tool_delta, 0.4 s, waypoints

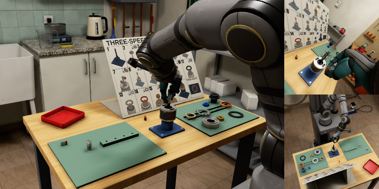R 88 293 742, -4 97 22, 71 -13 69, 6, tips 13 26 104, 13 53 105, 5 37 54. Base. Camera 422, 1 36 93, 100 -3 0

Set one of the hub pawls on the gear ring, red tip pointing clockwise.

R502530535492501522494t500506498i500495499m500500500 B500500500
